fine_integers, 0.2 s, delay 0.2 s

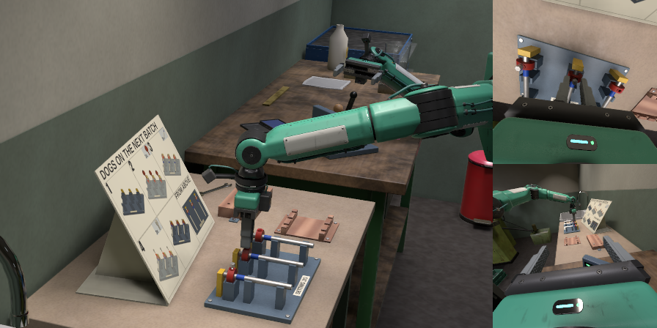R 591 -9 296, -19 98 -7, 98 19 7, 110. L 408 838 98, 1 0 -100, 39 -92 0, 21. Base. Camera -426 2154 812, 51 -79 -33, -83 -56 6
59125,-921,29613,-10746,-13985,-10928,11000,40849,83805,9762,30768,6245,88,2145,0,0,0

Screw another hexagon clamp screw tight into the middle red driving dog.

59116,-955,29620,-10733,-13985,-10942,11000,40786,83749,9784,24943,19064,69,2145,1,-6,0
